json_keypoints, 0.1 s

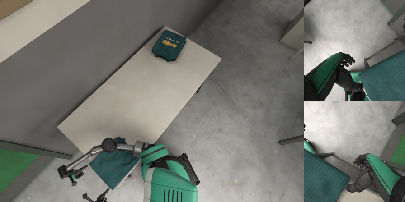R 589 -332 868, -62 -19 -76, 69 32 -65, 73, tips 15 3 125, 21 90 125, 4 92 125, -12 90 122, -28 91 108. L 488 -114 868, -53 -38 -76, -69 -32 64, 74, tips 16 -3 125, 21 -91 126, 4 -92 125, -12 -90 121, -27 -92 108. Base. Camera 124 -111 2248, -16 -36 -92, -91 40 0
{"right": {"points": [663.8, -309.0, 959.4, 556.9, -346.5, 898.4, 621.2, -316.7, 838.2], "thumb": [15.4, 3.2, 124.6], "index": [20.7, 90.4, 125.4], "middle": [4.2, 91.9, 125.3], "ring": [-12.4, 90.1, 121.5], "little": [-27.6, 91.3, 108.5]}, "left": {"points": [551.5, -69.2, 959.6, 455.2, -129.3, 898.6, 520.3, -99.3, 838.2], "thumb": [15.5, -3.0, 124.7], "index": [20.5, -91.5, 125.7], "middle": [4.1, -92.0, 125.4], "ring": [-12.4, -89.8, 121.4], "little": [-27.3, -91.5, 108.3]}, "base": [0.0, 0.0, 0.000]}

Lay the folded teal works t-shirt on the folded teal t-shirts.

{"right": {"points": [662.2, -311.1, 943.1, 555.5, -348.3, 884.2, 612.7, -321.8, 826.2], "thumb": [15.4, 7.1, 124.6], "index": [20.7, 85.5, 125.4], "middle": [4.2, 86.9, 125.3], "ring": [-12.4, 85.1, 121.6], "little": [-27.5, 87.5, 109.0]}, "left": {"points": [550.3, -69.3, 944.5, 454.3, -129.8, 885.9, 512.7, -102.5, 827.1], "thumb": [15.0, -6.6, 124.7], "index": [20.5, -88.2, 125.7], "middle": [4.1, -87.0, 125.4], "ring": [-12.4, -85.2, 121.4], "little": [-27.5, -87.1, 109.6]}, "base": [-0.1, -0.1, 0.000]}
